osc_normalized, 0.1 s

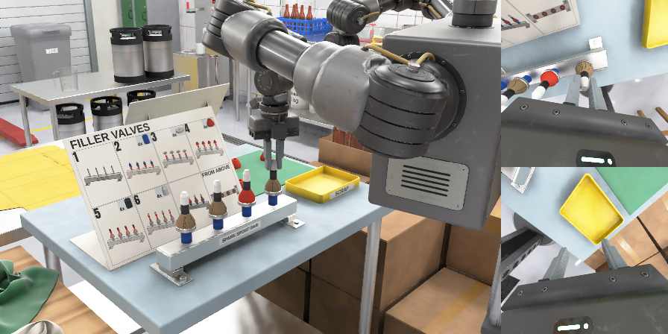R 439 -361 210, 0 -1 -100, 71 -71 0, 62. L 475 -89 164, 0 0 -100, -63 -78 0, 16. Base. Camera -142 911 615, 53 -77 -36, -83 -56 0

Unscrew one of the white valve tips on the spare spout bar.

[0.000, 0.000, 0.000, 0.000, 0.000, 0.000, -0.13, 0.005, 0.003, -0.006, -0.001, 0.001, -0.324, 0.44, 0.000, 0.000, 0.000]
